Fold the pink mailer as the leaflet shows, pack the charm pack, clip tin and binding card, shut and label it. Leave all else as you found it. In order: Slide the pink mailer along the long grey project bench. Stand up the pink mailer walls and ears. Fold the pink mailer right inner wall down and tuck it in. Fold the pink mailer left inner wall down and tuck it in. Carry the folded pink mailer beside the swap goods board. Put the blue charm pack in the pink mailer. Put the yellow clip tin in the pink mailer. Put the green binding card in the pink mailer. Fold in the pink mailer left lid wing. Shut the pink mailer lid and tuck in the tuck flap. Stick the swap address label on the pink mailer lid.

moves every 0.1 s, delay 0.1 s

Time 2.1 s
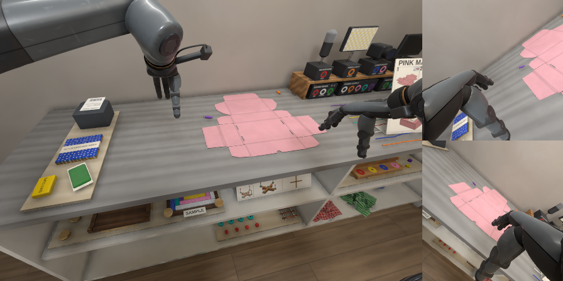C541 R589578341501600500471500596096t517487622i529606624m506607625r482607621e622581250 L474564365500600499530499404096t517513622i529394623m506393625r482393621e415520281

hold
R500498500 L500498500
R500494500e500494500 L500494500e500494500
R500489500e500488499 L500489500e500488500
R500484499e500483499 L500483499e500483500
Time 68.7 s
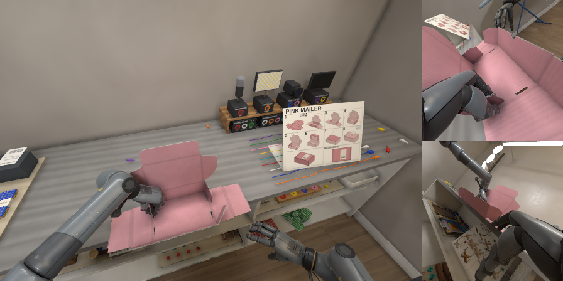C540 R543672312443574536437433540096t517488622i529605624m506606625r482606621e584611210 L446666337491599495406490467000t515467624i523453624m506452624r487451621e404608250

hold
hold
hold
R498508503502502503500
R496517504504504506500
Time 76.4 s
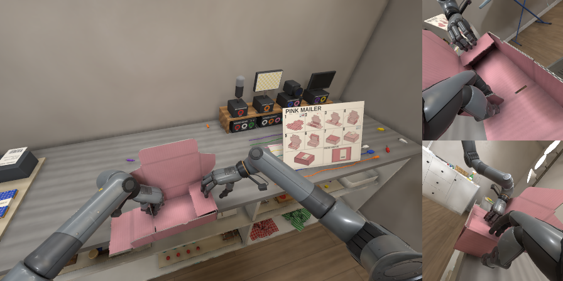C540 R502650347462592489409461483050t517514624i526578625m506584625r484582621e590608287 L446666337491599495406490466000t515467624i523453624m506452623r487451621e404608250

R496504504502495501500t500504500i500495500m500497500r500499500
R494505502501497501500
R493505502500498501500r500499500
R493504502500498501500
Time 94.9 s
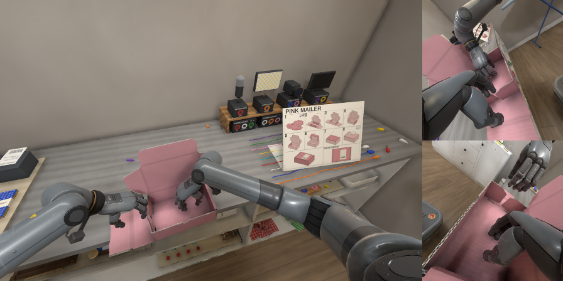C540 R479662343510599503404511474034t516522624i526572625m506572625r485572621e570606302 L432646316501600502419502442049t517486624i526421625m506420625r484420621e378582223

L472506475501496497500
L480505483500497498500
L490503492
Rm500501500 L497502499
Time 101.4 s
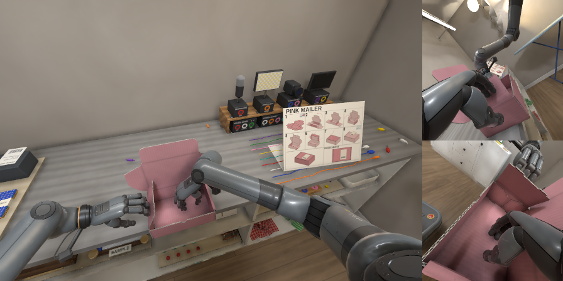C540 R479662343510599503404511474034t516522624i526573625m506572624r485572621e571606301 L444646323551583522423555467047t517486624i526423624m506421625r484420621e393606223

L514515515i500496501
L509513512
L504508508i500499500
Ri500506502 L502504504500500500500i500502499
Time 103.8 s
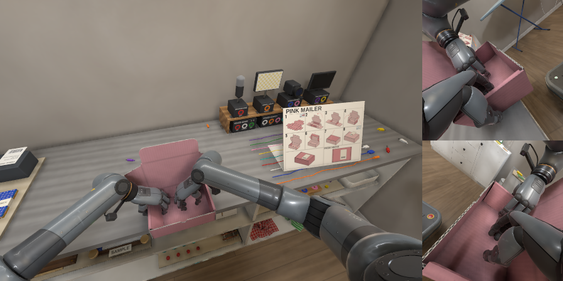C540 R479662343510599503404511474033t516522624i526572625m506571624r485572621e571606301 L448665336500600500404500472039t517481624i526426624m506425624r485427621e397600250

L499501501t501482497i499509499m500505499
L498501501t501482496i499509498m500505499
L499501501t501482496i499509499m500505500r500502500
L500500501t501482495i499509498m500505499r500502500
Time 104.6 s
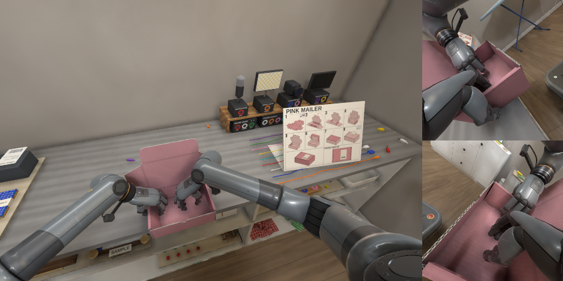C540 R479662343510599503404510474033t516522624i526571625m506572624r485572621e571606301 L446665335500600500404500472023t517472622i525432624m506432624r486432621e396600249

L498500501t502479494i499514496m500507498
Lt502478493i499515496m500508498
Lt502477493i499515496m500509498
Rm500499500 L499500501t503477492i499515496r500502500
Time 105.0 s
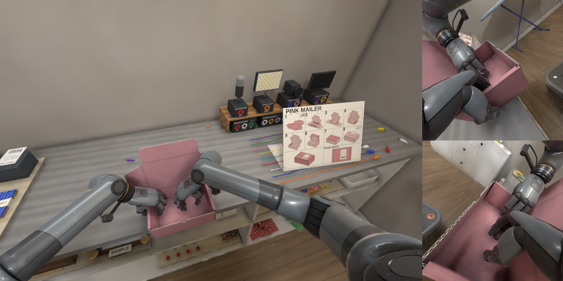C540 R479662343510599503404511474034t516522624i526572624m506572624r485572621e571606301 L445665335500600500404500472019t517470623i525435624m506434624r486434620e396600249

L500500501t503476492i499514496m500507498r500502500
Ri500505502 L501499501501500498500t503476491i499515496m500508498
L500499501501500495500t503476490i499514495r500502500
Rm500500501 L499498501502501492500t504475490i499515495m500508498r500502500
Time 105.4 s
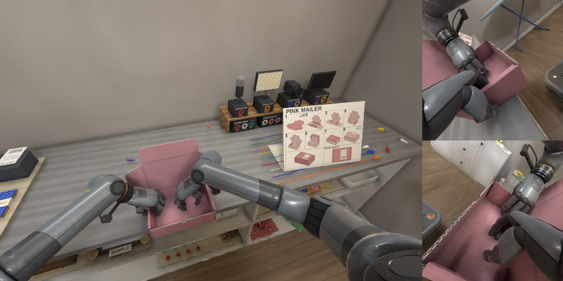C540 R479662343510599503404511474033t516522624i526571624m506571624r485572621e571606301 L445665334502600501404502471008t516464622i525440623m506439623r486436620e396600248

L499498501503501490500t504476490i499513495r500502500
L499497501503500491500t504476490i499514495m500506498r500502500
Ri501508501 L499497501502500493500t504475489i499516494m500508497r500503500
Rm500501500 L500497502501500495500t504474488i499518493m500510496
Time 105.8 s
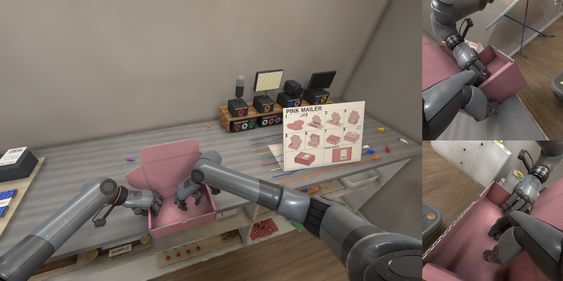C540 R479662343510599503404511474032t516522624i526570625m506571625r485572621e571606301 L444665334514599504405514472004t516461621i525441624m506440624r486438620e396602245

Ri501509501 L501498502501500498500t504473487i498520492m500511495r500503499
Lt505471486i498520491m500512495r500504499
Lt505470485i498520491
hold
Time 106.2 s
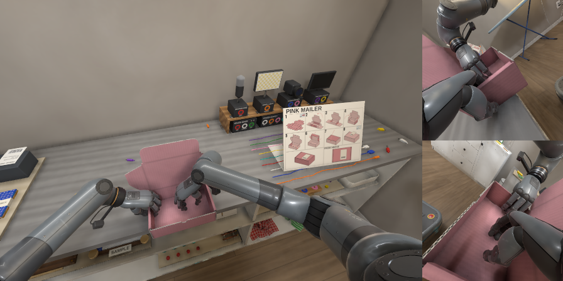C540 R479662343510599503404511474033t516522624i526571624m506572624r485572621e571606301 L444665334516599505405517472003t516461622i524442624m506442624r486440620e396602245

R503508498i501509502 L501498501499500502500t504473488i499517493m500510495
R502507499 L501498502498500505500t504478491i499514495m500509496r500502500
R501504499 L501497502498500509500t503481492i499512495m500508496r500501500
R500501499 L501498502497500511500t503483494m500507497
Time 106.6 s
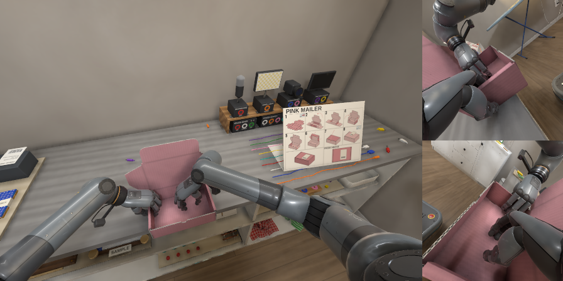C540 R479662343511599503404511474033t516522624i526571625m506572625r485572621e570606301 L444665334509600503404510472004t516462622i524442624m506442624r486441621e395601246

R500494497 L500498502497500510500t503485495i499510496m500506497e497491510
R500485495 L500498501498501507500t502486495i500509497
R500473495i500499499 L499500499499501504500i500508497
R500464496500501500500i499494499 Lt502486495m500505497
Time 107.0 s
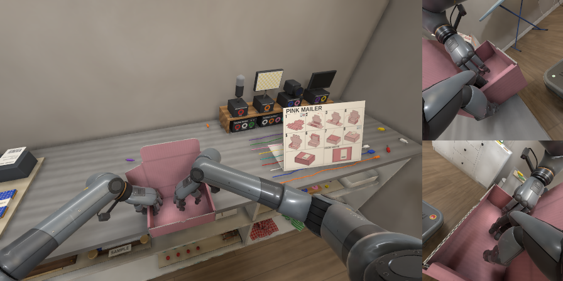C541 R479656341512599503404512474037t516522624i526579626m506572625r485572621e572605302 L444664335498600500404498473004t516463623i524442624m506442624r486441620e395598249

R499465495500504502500i499493499 Lt502487495i500508497
R498471492500509505500 Lt502488496
R498480488500515507500 Li500507497
R497486485501520509500 Lm500505498
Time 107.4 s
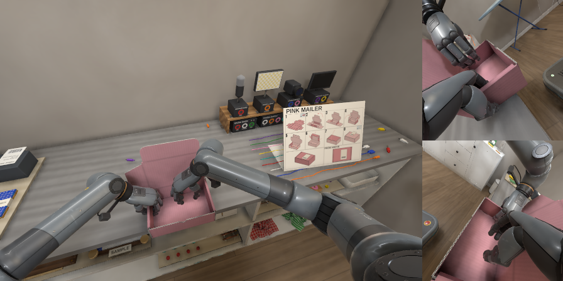C541 R478643338506600502401506487034t516522624i526572625m506572625r485572621e577604299 L444664334498600500404498473004t516463623i524442624m506442623r486441620e395598249

R496490482501521509500
R496490482501522510500 Lt502488496i500506498
R495490482501522510500
R494492481501521510500
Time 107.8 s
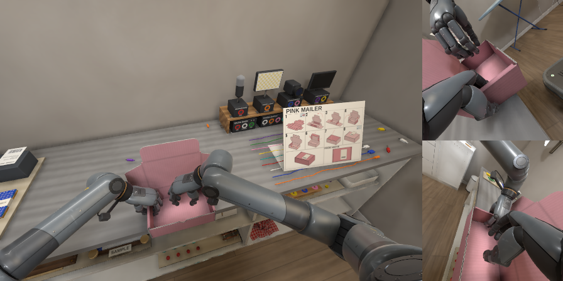C541 R476638331491600504402491520034t516522624i526572625m506572625r485572621e583611287 L444664334498600500404498473005t516463623i525442624m506442624r486441620e395598249

R490495480502521510500
R484499480503521510500
R479502481505521509500
R476504480506522509500 L500500500
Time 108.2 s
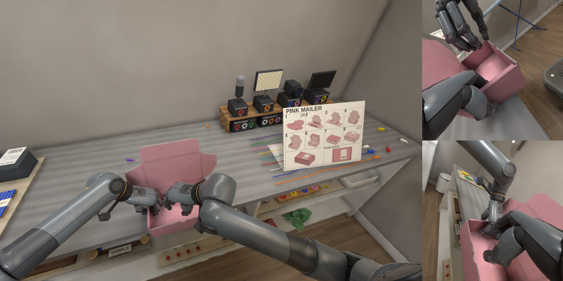C541 R470636323478597512416475549034t516522624i526572625m506572625r485572621e579622268 L444664334498600500404498473005t516463623i525442624m506442624r486441620e395598249

R475505480506522509500
R475505480506521509500
R475505480506521509500e468507450
R475505480506521509500e474502465
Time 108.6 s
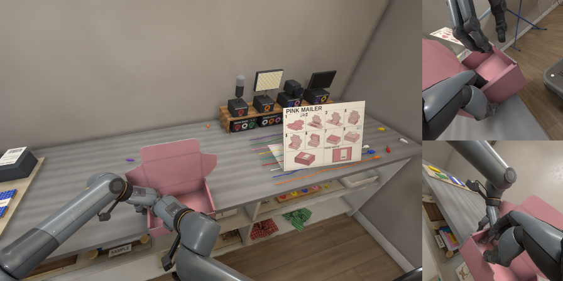C540 R460638316471592528442460571034t516522624i526572625m506572625r485572621e565628245 L444664335498600500404498473005t516463623i525442624m506442624r486441620e395598249

R472507484506518508500e478501487
R469511489505515506500e479502507
R472513496503509504500e482502520
R477512502501504502500e486502525
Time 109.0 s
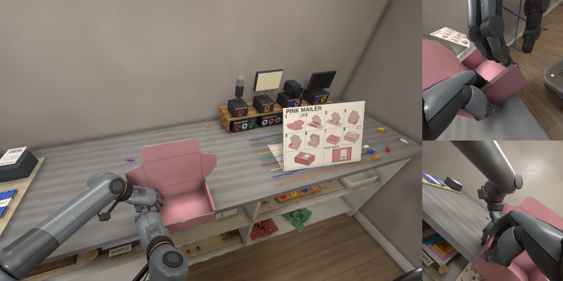C540 R447641312470586540463450578034t516522624i526572625m506572625r485572621e556629245 L444664335498600500404498473005t516463623i525442624m506442624r486441620e395598249

R486509503e492501520
hold
R500500500 Lt502489497m500506497
hold
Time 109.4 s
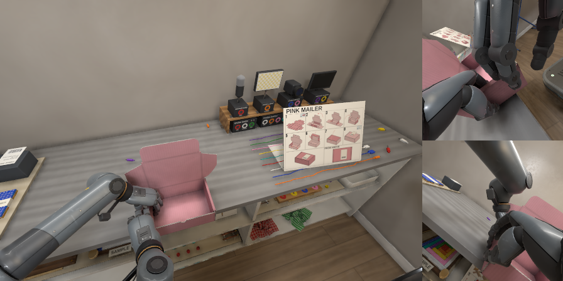C541 R443643312470586541464450579034t516522624i526572625m506572625r485572621e553629250 L444664334498600500404498473005t516463623i525442624m506442624r486441620e395598249

hold
R500500501
hold
R500500501 L501499499
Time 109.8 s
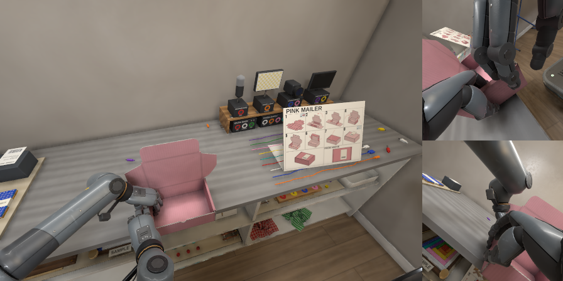C541 R443643312470586540464450579034t516522624i526572625m506572625r485572621e554629250 L444664334498600500404498473005t517463623i525442624m506442624r486441620e395598249

hold
hold
hold
R500502501500501500500
R500505503
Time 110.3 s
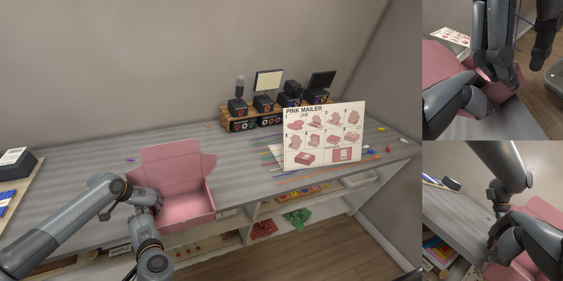C541 R443644313470586541464450579034t516522624i526572625m506572625r485572621e553629250 L444664334498600500404498473005t517463623i525442624m506442624r486441620e395598249

R499507503 L500501499
R499508502 L500503500
R500508501 L500503500
R501507500500501500500 L501502500
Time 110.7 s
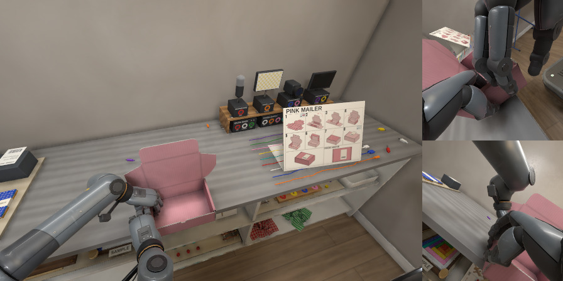C540 R443646314470586541464450579034t516522624i526572625m506572625r485572621e553629251 L444665334498600500404498473005t517463623i525442624m506442623r486441620e395599249

R501508500 L500503500
R501509501 L500503500
hold
Rr500497501
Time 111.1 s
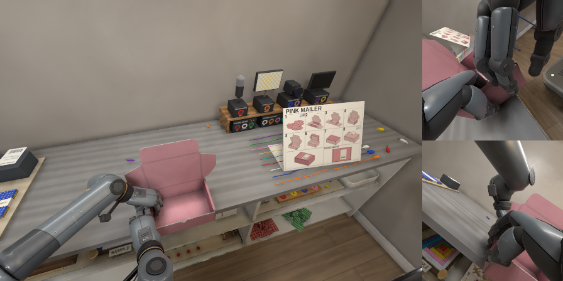C540 R443647314470585543465449578034t516522624i526572625m506572625r485574620e553629251 L444665335498600500404498473005t516463623i525442624m506442623r486441620e395599249

hold
Rr500496501
R500506501t500498500i500502500m500502500r500499501 Lt502486495i500508498m500507497r500501500
R500500501497499500500t500497500i500503500 L500502500t502482493i500510496m500508496r500502500
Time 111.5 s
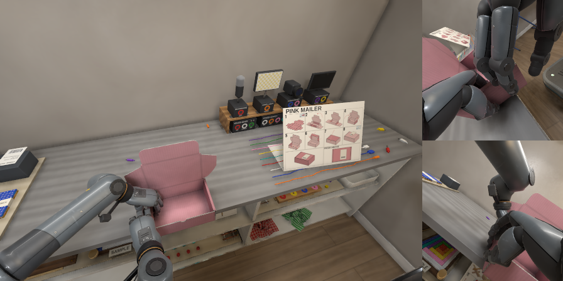C540 R443647314470585543465448578034t516521624i526572625m506573625r485574621e553629251 L444665335498600500404498473004t516463623i524442624m506442623r486441620e395599249

R502492501m500502500e506500509 L500501500t502481493i499511496
R511482499e515499514 L500500501m500509496r500502499
R522473496499498500500r500501499e522498507 L500499501r500502499
R529473499497493497500r500502499e525498499
